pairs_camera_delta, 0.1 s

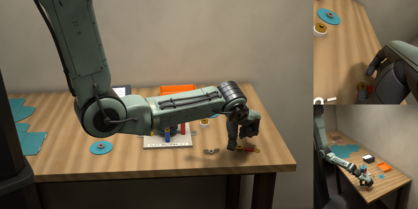R 260 121 1144, 7 86 50, 58 -45 68, 21, tips 22 26 129, 23 81 131, 8 52 83, -14 49 75. Base. Camera 1528, -5 -88 -47

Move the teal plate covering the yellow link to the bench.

position x=-32 y=-34 z=-3 rotation rx=-0.3 ry=-6.4 rz=-3.4 grip=-4 thumb thumb_x=+0 thumb_y=+4 thumb_z=+0 index index_x=+0 index_y=+0 index_z=+0 middle middle_x=+0 middle_y=+0 middle_z=+5 ring ring_x=+0 ring_y=+0 ring_z=+4 | base forward=+0 left=+0 turn_left=+0.0
